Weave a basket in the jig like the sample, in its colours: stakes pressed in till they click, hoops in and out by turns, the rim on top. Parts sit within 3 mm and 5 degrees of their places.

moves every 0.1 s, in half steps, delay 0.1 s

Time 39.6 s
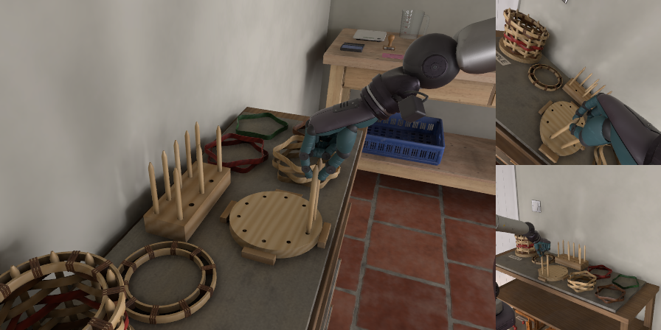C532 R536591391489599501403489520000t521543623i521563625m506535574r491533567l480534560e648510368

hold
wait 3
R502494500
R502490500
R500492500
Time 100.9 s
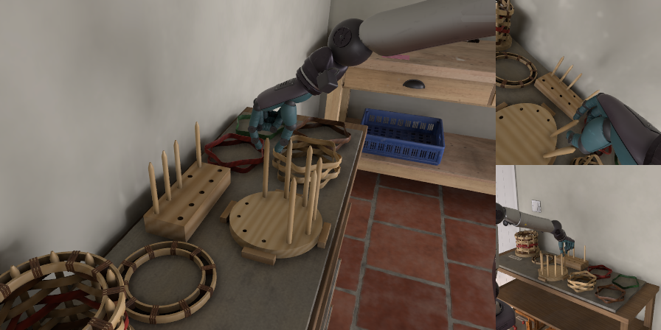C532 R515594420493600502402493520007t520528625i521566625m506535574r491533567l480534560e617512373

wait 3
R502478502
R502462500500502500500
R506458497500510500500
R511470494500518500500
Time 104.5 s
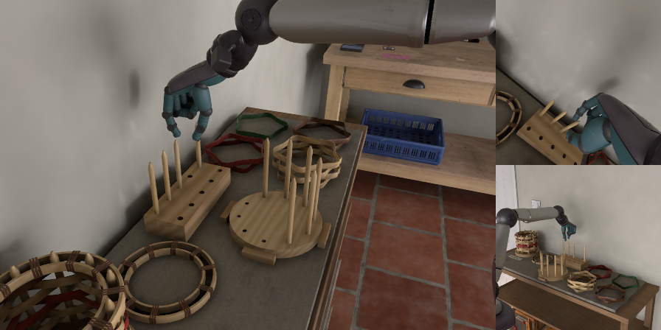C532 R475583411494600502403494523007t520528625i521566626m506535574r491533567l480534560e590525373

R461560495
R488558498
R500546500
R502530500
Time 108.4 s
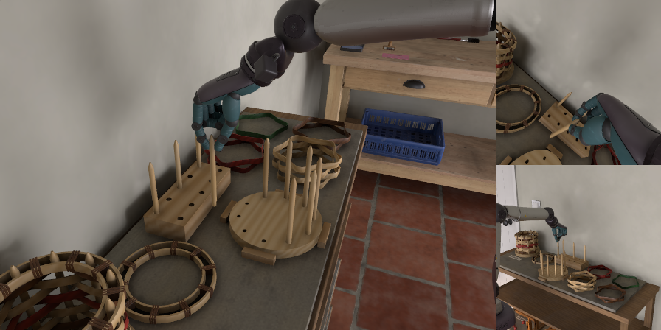C532 R493583399493600502403492521000t521541625i522561625m506535574r491533567l480534560e605516368

R569530475
R543530486
R521520493
hold
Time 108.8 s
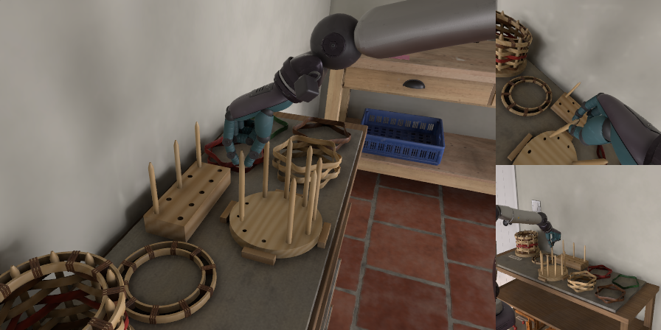C532 R505588395493600502402493521000t521541625i522561625m506535574r491533567l480534560e617512367

hold
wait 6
R503504496
R505510489
R505510489
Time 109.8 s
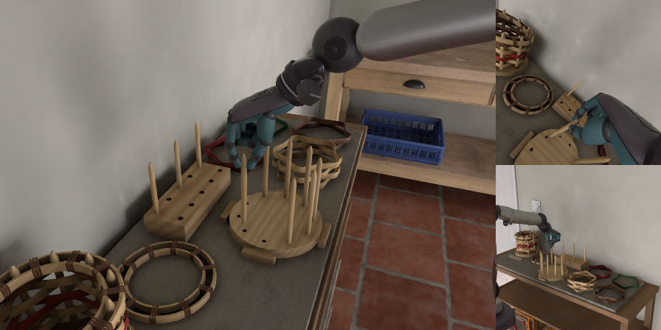C532 R505588395493600501402493521000t521541625i522561625m506535574r491533567l480534560e617512367

hold
hold
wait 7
R502498498
R502500498
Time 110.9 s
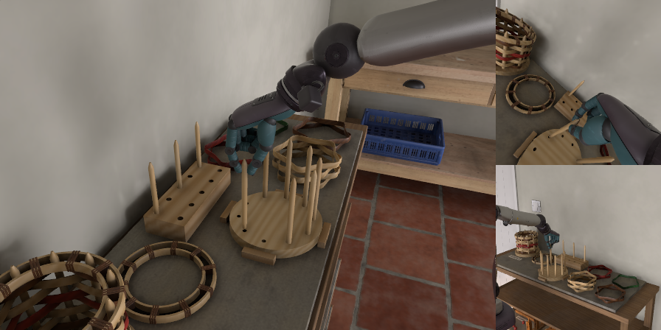C532 R505590393493600501402493521000t521541625i522561625m506535574r491533567l480534560e617512366

R502502498
R502504500
R502506502
R502508502
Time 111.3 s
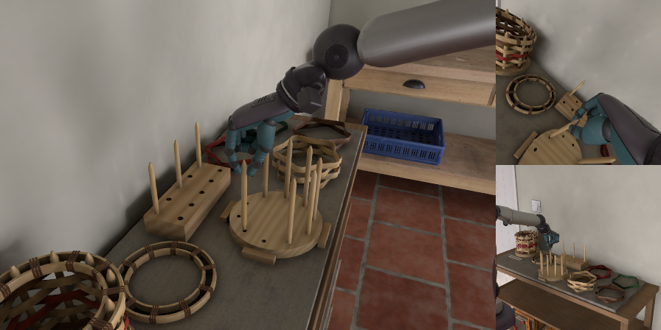C532 R505590393493600502402493521000t521541625i522561625m506535574r491533567l480534560e617512366

R504508501
R504508499
R502510500
R502510502
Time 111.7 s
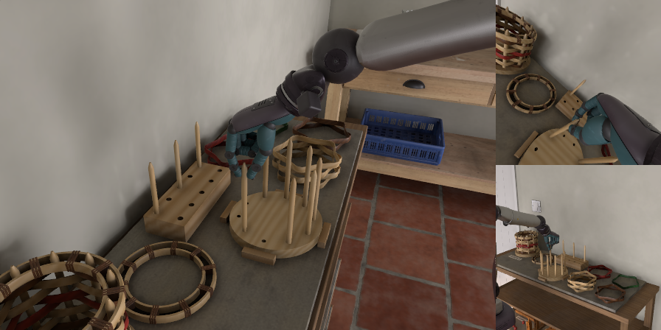C532 R505592393493600501402493521000t521541625i522561625m506535574r491533567l480534560e616512366

hold
hold
hold
hold
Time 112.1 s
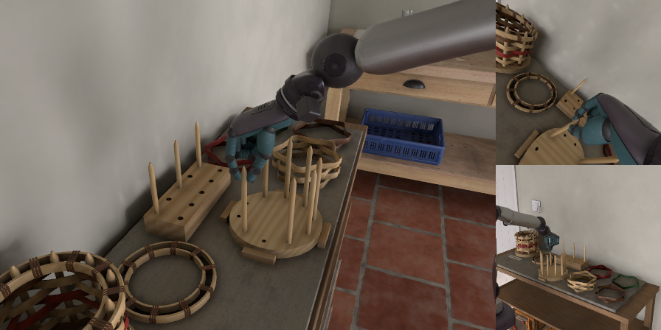C532 R505593393493600501402493521000t521541625i522561625m506535574r491533567l480534560e616512366

hold
Rt502497500i500502500
Rt505498499
Rt506498499
Rt503497500i500502500
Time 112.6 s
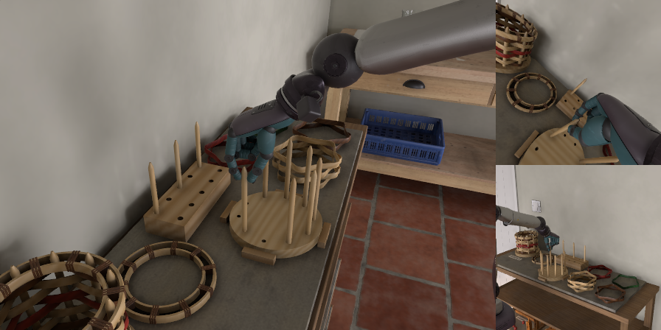C532 R505593393493600501402493521000t523539624i522563625m506535574r491533567l480534560e616512366

Rt498495501i500502500
Rt496495501i500502500
Rt496496500
Rt497496500i499501500
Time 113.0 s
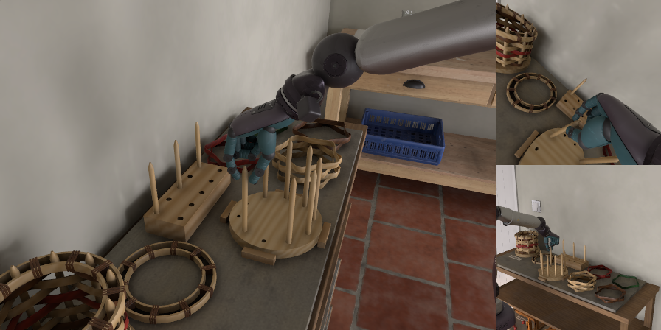C532 R505593393493600501402493521001t524534625i522565625m506535574r491533567l480534560e616512366

Rt498496500
Rt498496500
hold
hold
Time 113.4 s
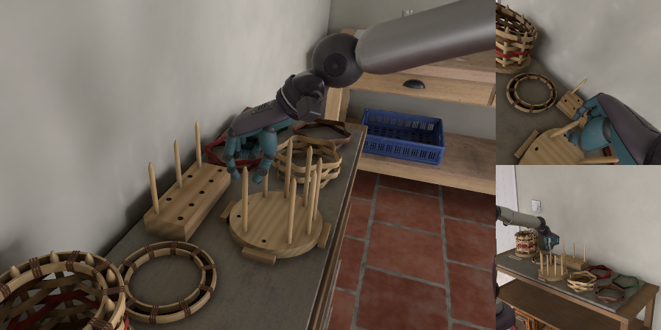C532 R505593393493600501402493521006t521530625i521566625m506535574r491533567l480534560e616512366

hold
hold
hold
hold
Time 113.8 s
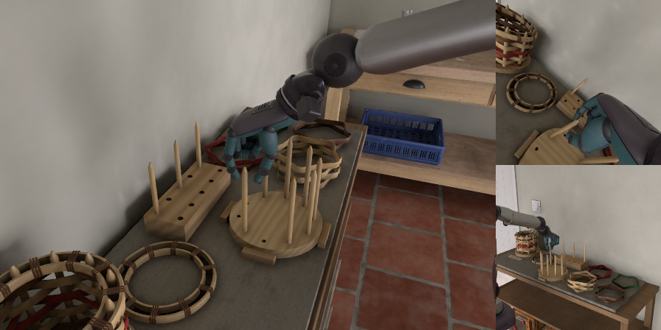C532 R505593393493600501402493521007t520528625i521566625m506535574r491533567l480534560e616512366

hold
hold
hold
hold
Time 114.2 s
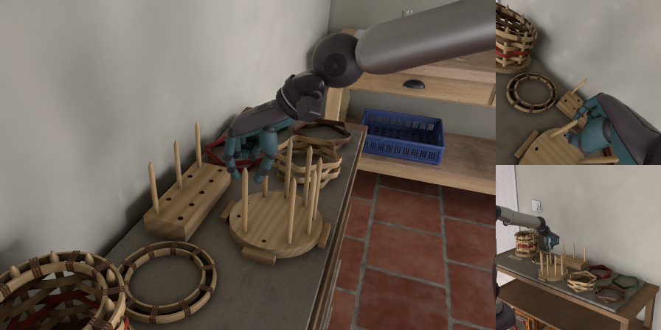C532 R505593393493600501402493521007t520528625i521566625m506535574r491533567l480534560e616512366

hold
hold
hold
hold
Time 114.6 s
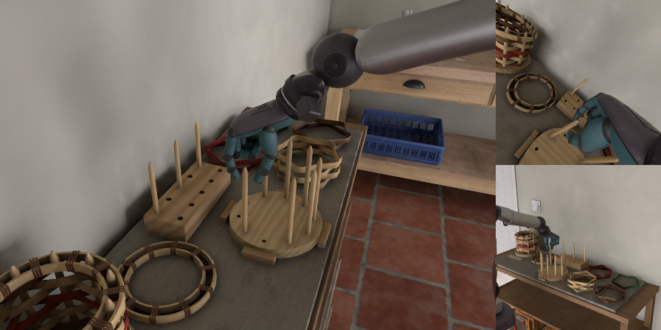C532 R505593393493600501402493521007t520528625i521566625m506535574r491533567l480534560e616512366

hold
R502480500
R504462499
R516450498
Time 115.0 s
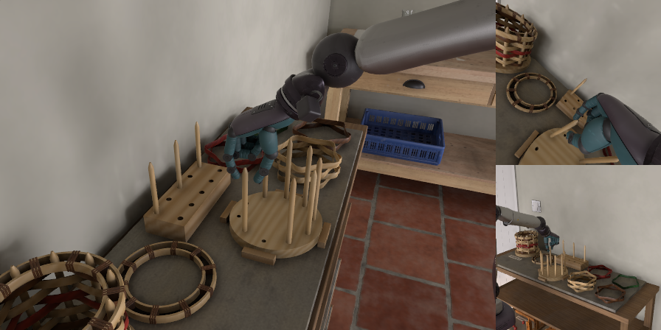C532 R505593393493600501402493521007t520528625i521566625m506535574r491533567l480534560e616512366

R528454496
R528470496
R522490497
R512510498
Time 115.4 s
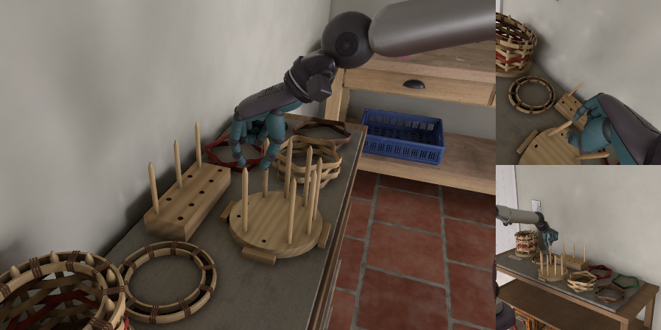C532 R508585392493600502402493521007t520528625i521566625m506535574r491533567l480534560e621511366

R508522501
R508528501
R508532501
R506532501i500502501
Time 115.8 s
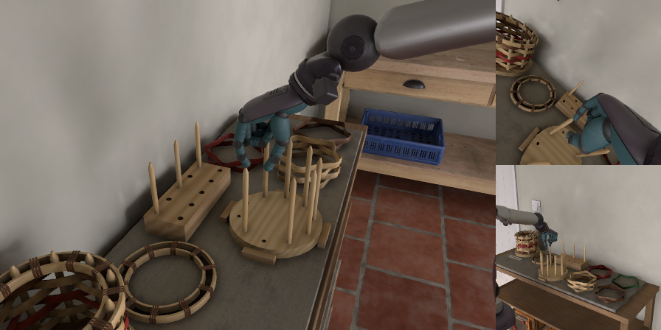C532 R509587392492600502403492521007t520528625i521565625m506535574r491533567l480534560e622511366

Ri501501501
Ri501500500
Ri501499500
R506530499i500498500
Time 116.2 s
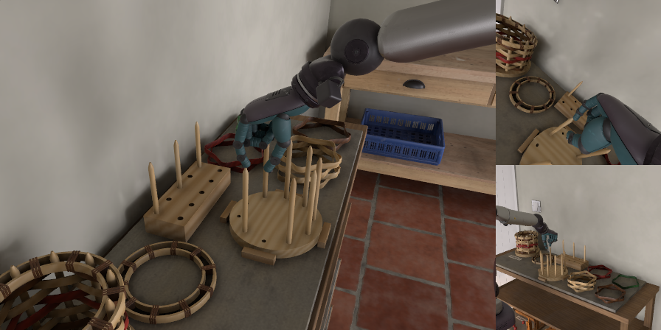C532 R509587392490599501403490521007t520528625i521566625m506535574r491533567l480534560e623511366

Ri499498500
R506518499
R506498499i499498500
R491482511
R464470531i500498500e459510495
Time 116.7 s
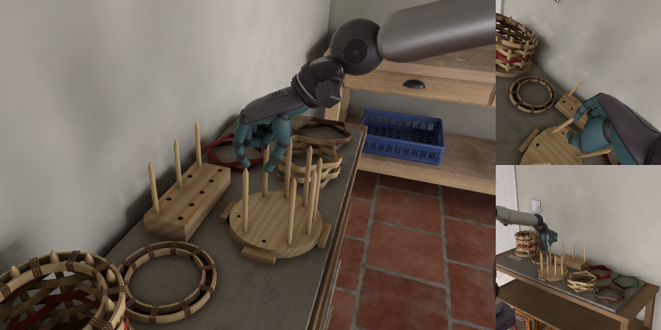C532 R509587392492600501403491521007t520528625i521566624m506535574r491533567l480534560e622511366

R434468551i500498500
R414480564i500500501
R405490573i500501501
R401496578i500502501
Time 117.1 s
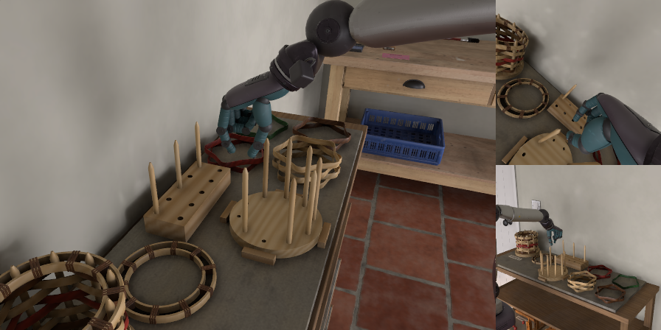C532 R500583398493600501402493521006t520528625i521563624m506535574r491533567l480534560e613513367

R401496578
R401498576
R408508571
R423530559
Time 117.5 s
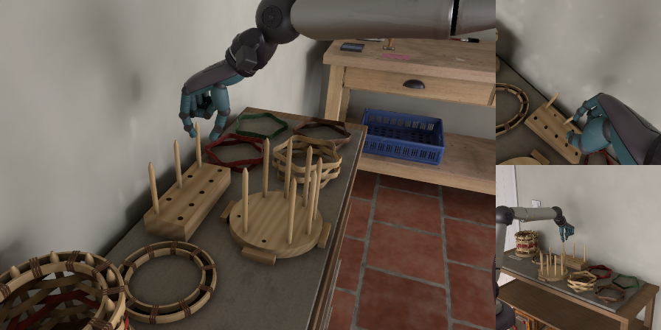C532 R483582412494600501402494521007t520528625i521565625m506535574r491533567l480534560e594522373

R445548542
R473560524
R491556509
R500546502
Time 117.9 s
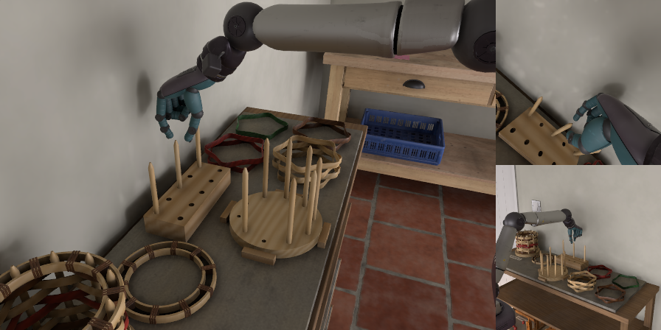C532 R471591420494600501402494521007t520528625i521565625m506535574r491533567l480534560e582531380

R502530500
hold
hold
hold
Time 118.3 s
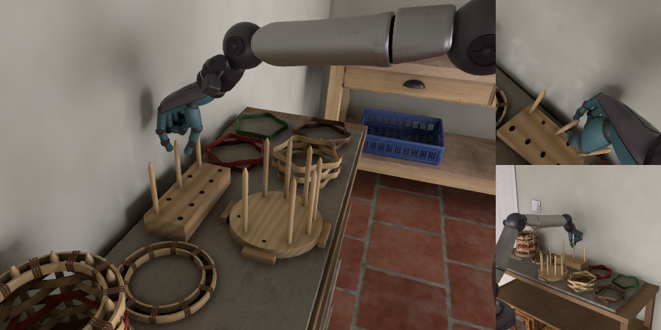C532 R471596420493600501402493521007t520528625i521565625m506535574r491533567l480534560e582532380

hold
Rt499503501i501497500
hold
Rt499504500i501497500
Rt500506499i500496499
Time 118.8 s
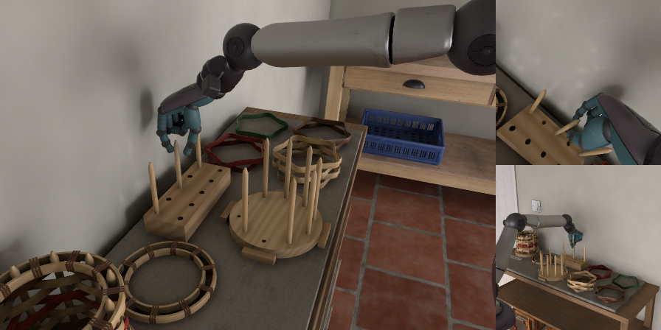C532 R471596420493600501402493521003t519531625i521563625m506535574r491533567l480534560e582532380

Rt501507499i500496499
Rt501506499i500496499
Rt501506499i500497499
Rt501506499i500497499
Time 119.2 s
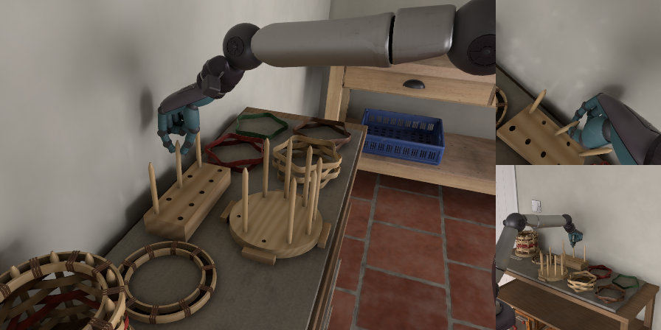C532 R471596420493600501402493521000t520537625i522559625m506535574r491533567l480534560e582532380

Rt501507498
Rt502508498
hold
Rt502508498
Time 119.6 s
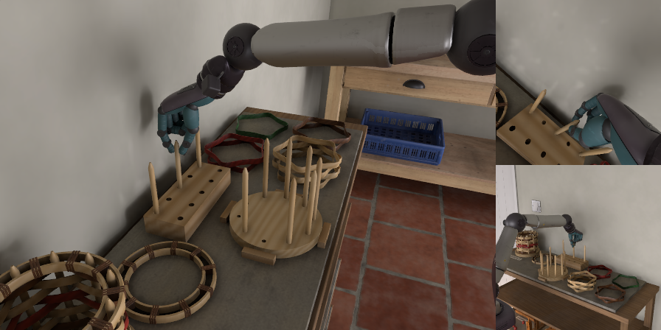C532 R471596420493600501402493521000t521539624i522560625m506535574r491533567l480534560e582532380

Rt501508498
hold
R502490502
R502476502
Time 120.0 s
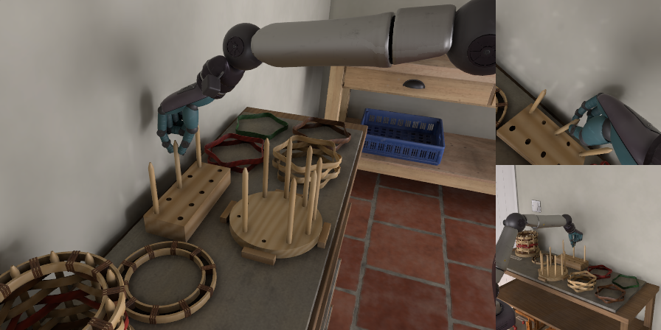C532 R471596420493600501402493521000t521541624i522562625m506535574r491533567l480534560e582532380

R502462502
R504452501
R504448501
R502448502
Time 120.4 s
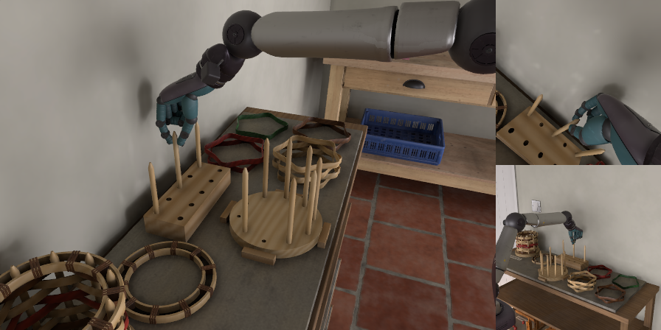C532 R471590420493600501402493521000t521541624i522562625m506535574r491533567l480534560e582531380

R520454499
R554462495
R591474490
R617488486e597434471
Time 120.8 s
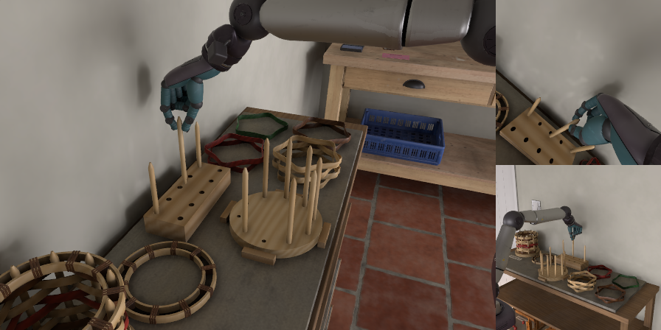C532 R476583420493600502402493521000t521541624i522562625m506535574r491533567l480534560e586528379

R629504485e605436472
R633516486e608444476
R619524486e594456481
R593534490
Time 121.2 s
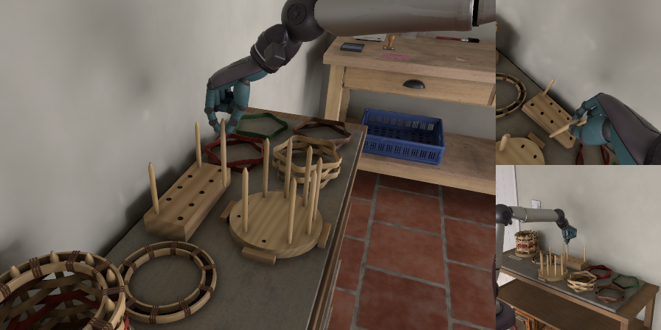C532 R497583417493600502403492521000t521541624i522562625m506535574r491533567l480534560e604517374

R560532494
R530522498
hold
hold
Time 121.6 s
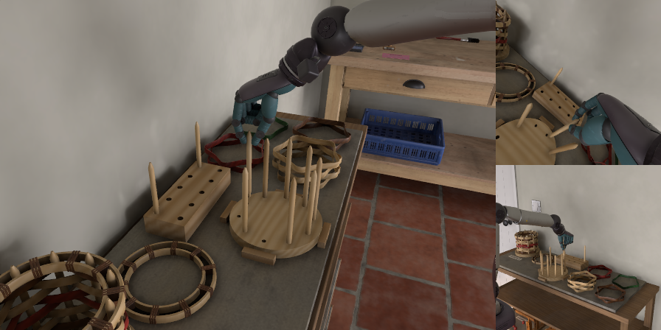C532 R507588416493600501402493521000t521541624i522562625m506535574r491533567l480534560e613513373

hold
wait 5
R497506494
R492510489
R492510489
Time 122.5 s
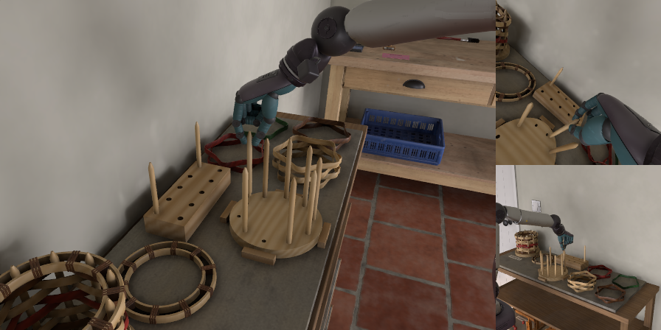C532 R507588416493600501402493521000t521541624i522562625m506535574r491533567l480534560e613513373

hold
hold
R502500500
hold
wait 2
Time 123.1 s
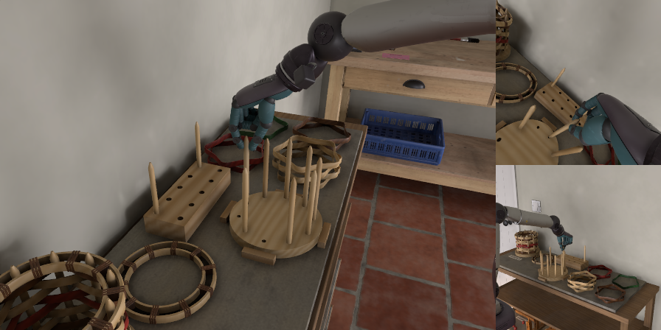C532 R506590414493600501402493521000t521541624i522562625m506535574r491533567l480534560e612514372

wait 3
R504498501
R504500501
R504502501
R504504499
R504506499
R502506500
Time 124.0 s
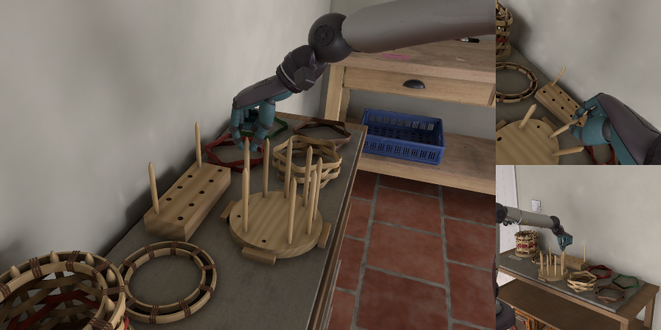C532 R506591414493600501402493521000t521541624i522562625m506535574r491533567l480534560e612514372

R502506500
R502508502
R502510502
R502510502
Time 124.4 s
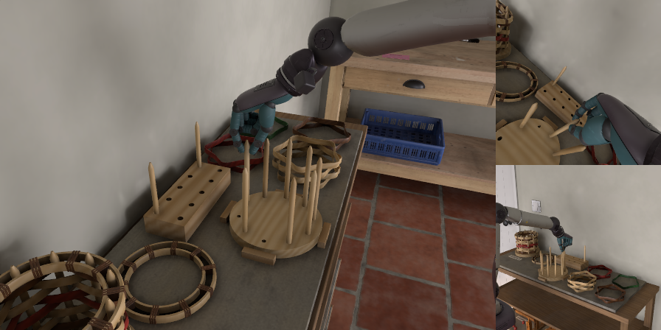C532 R506592414493600501402493521000t521541624i522562625m506535574r491533567l480534560e612514373

hold
hold
hold
Rt502496500i500502500
Rt505498499
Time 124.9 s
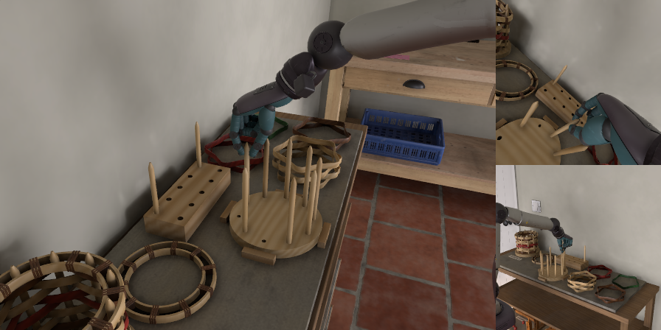C532 R506593414493600501402493521000t521541624i522562625m506535574r491533567l480534560e611514373

Rt506498499
Rt502496500i500502500
Rt498495501i500503500
Rt496495501i499502500
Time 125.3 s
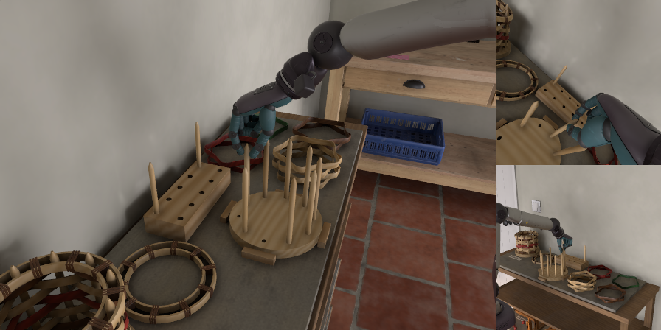C532 R506593414493600501402493521000t526537624i522564625m506535574r491533567l480534560e611514373

Rt496495500
Rt497495500
Rt498495500
hold
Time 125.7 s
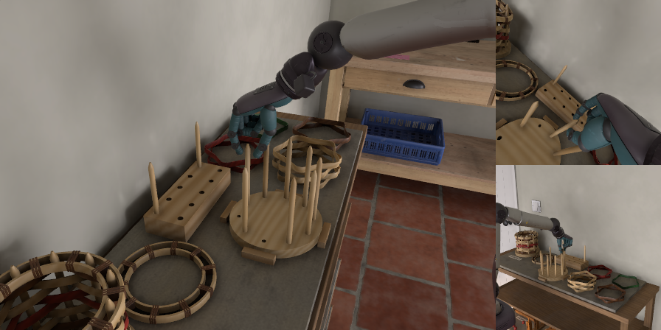C532 R506593414493600501402493521004t522531624i521566625m506535574r491533567l480534560e611514373

hold
hold
R502480500
R504462499
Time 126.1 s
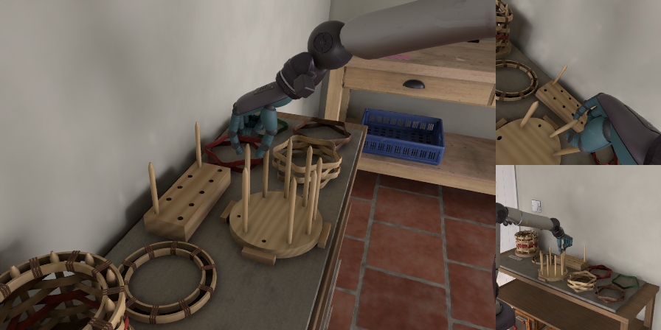C532 R506593414493600501402493521007t521528624i521566625m506535574r491533567l480534560e611514373

R516450496
R527454494
R527472494
R520490497
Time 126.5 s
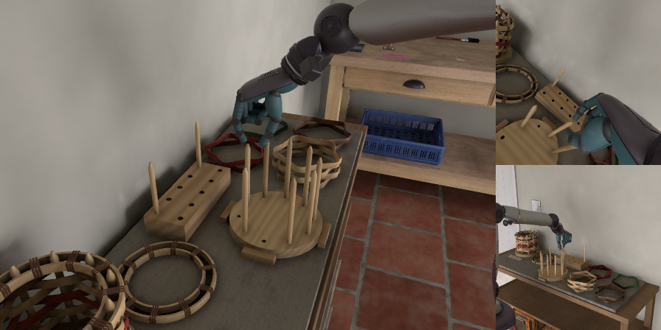C532 R508586413493600501402493521007t521528624i521566625m506535574r491533567l480534560e615513372

R512510498
R508522499
R508530499
R508534499
